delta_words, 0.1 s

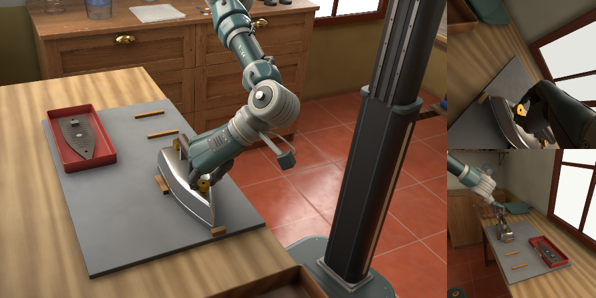R -10 576 737, -16 93 33, -89 0 -45, 9, tips 14 30 124, 15 63 125, 7 45 63, -10 43 56, -22 42 51. Base. Camera 669, 3 55 83, 100 -5 0

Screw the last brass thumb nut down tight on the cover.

R up 1 cw 1 close 9t507531487i506472487m500500500r500500500l500500500 B500500500
